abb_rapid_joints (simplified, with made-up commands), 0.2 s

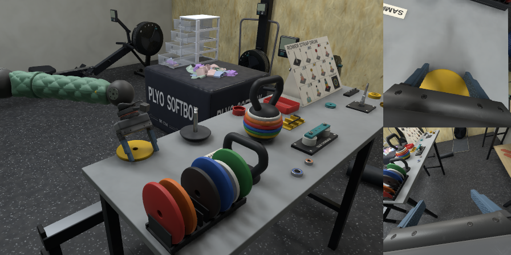R joints -21 49 67 121 -93 85 -16, 469 -738 214, 81 20 -56, 23 -97 -1, 110. L joints 75 46 -79 110 -84 63 -31, 725 60 22, -1 -55 -83, -100 1 0, 85. Torso joints 530. Camera 302 -635 525, 60 66 -45, 74 -67 1
T_ROB_R: MoveAbsJ [-21.0,49.4,67.0,120.6,-92.9,85.1,-15.7], v10, fine, tool0;
T_ROB_R: g_MoveTo 110.0;
T_ROB_L: MoveAbsJ [74.6,45.8,-79.5,109.9,-83.6,63.2,-31.4], v10, fine, tool0;
T_ROB_L: g_MoveTo 84.8;
Set_torso [529.9];

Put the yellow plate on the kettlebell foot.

T_ROB_L: MoveAbsJ [74.8,46.0,-79.6,109.8,-83.6,63.8,-31.5], v30, fine, tool0;
T_ROB_L: g_MoveTo 84.2;
